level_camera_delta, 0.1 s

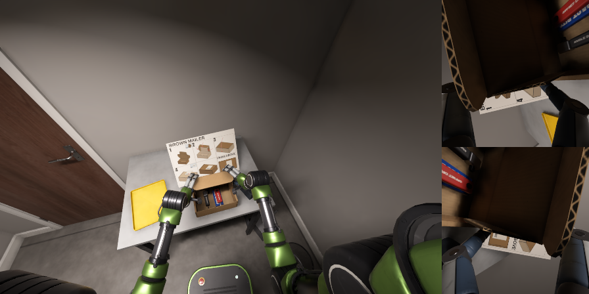R 46 756 459, -61 47 64, -40 -88 26, 81, tips 0 -50 146, 12 48 147, -12 49 147. L -145 757 407, 20 47 86, -21 88 -43, 81, tips 0 49 146, 12 -49 147, -12 -49 147. Base. Camera 941, 0 75 66, 100 0 0

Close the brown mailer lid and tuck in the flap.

R504509485518501506503t500498500i500502500m500502500 L504509484518500504501t500501499i500500500m500500500 B500500500
